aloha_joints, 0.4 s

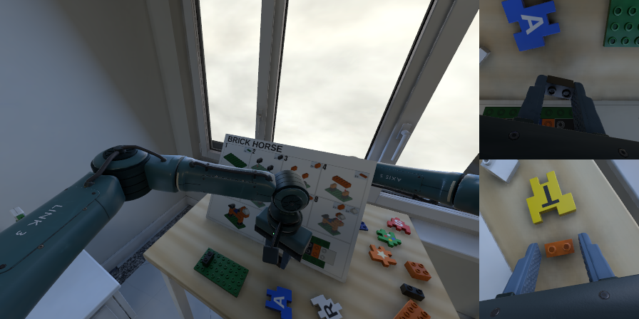R joints 93 44 -108 76 -74 46 -19, 620 -229 20, 36 35 -87, 71 -71 0, 46. L joints 94 2 -96 97 93 -84 56, 357 -77 48, 0 0 -100, 62 78 0, 30. Torso joints 232. Base. Camera 120 4 448, 88 4 -48, 4 -100 0
[1.638, 0.043, -1.672, 1.696, 1.628, -1.462, 0.972, 0.28, 1.630, 0.772, -1.890, 1.325, -1.290, 0.809, -0.338, 0.42, 0.232, 0.000, 0.000, 0.000]

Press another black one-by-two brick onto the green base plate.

[1.668, 0.167, -1.649, 1.852, 1.647, -1.487, 0.416, 0.00, 1.634, 0.773, -1.890, 1.326, -1.290, 0.813, -0.336, 0.42, 0.230, 0.000, 0.000, 0.000]
